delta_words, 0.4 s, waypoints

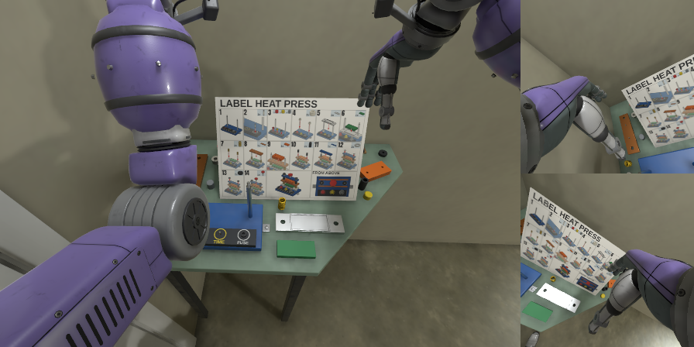R 210 253 381, -1 97 -25, 6 25 97, 96, tips 15 -12 123, 21 106 124, 4 106 125, -13 107 122. L -144 247 456, 0 100 0, 15 0 -99, 96, tips 15 12 123, 21 -106 124, 4 -106 125, -13 -107 122. Base. Head -8 48. Camera 1411, 0 75 66, 100 0 0

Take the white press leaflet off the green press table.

R right 1 away 1 tipaway 0 L right 1 away 1 tipaway 0 B516443598
